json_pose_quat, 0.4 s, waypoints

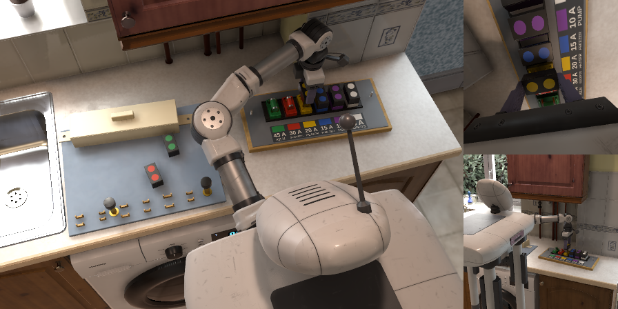R 736 -265 102, -1 -1 -100, -99 13 0, 62. Base. Camera -58 200 1252, 49 -14 -86, -30 -95 -1
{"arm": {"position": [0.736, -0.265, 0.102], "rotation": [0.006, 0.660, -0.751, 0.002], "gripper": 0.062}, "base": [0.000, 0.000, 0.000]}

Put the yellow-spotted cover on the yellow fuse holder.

{"arm": {"position": [0.735, -0.264, 0.091], "gripper": 0.056}}
